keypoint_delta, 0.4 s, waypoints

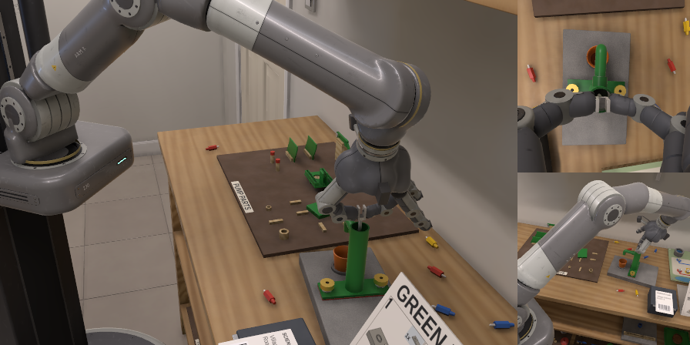R 173 486 787, 2 91 41, 99 -7 11, 9, tips 0 -19 157, 30 106 172, 0 14 160, -30 103 174. Camera 675, 0 46 89, 100 0 0

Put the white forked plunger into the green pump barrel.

R500500500496500499505500500t500497500i500501500m500503500r500502499
